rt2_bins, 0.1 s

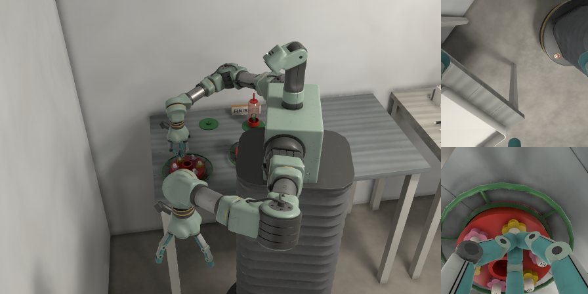R 470 -303 72, 0 1 -100, -87 -49 0, 0, tips 0 -5 146, 5 5 148, -7 5 148. L 303 422 317, 0 0 -100, 0 -100 0, 142, tips 0 82 147, 71 -41 147, -71 -41 147. Base. Camera 95 1287 1352, 10 -79 -61, -99 -11 -2

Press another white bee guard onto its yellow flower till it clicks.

0 128 128 125 128 128 128 255 128 127 129 130 129 129 127 129 129 127 129 128 128 128 128 0 128 128 128 128 128 128 128 128 128 128 128 128
